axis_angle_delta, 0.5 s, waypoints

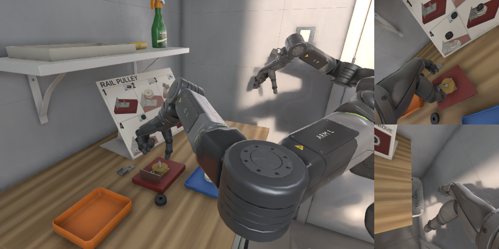R 566 -85 184, 0 0 -100, 100 0 0, 96, tips 15 -12 123, 21 106 124, 4 106 125, -13 107 122, -28 104 102. L 437 527 88, 1 1 -100, -86 -52 -1, 60, tips 15 -9 124, 24 -84 125, 7 -85 125, -10 -41 66, -21 -39 60. Base. Camera -93 742 419, 79 -48 -39, -52 -86 0

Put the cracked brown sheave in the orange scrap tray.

right position: 0.0 0.0 0.0
left position: -0.5 -0.8 -4.8; rotation: -0.52 0.59 0.62 0.7; gripper: 6.0; thumb: 0.0 0.0 0.0; index: 0.0 0.0 0.0; middle: 0.0 0.0 0.0; little: 0.0 0.0 0.0
base: 0.0 0.0 0.0
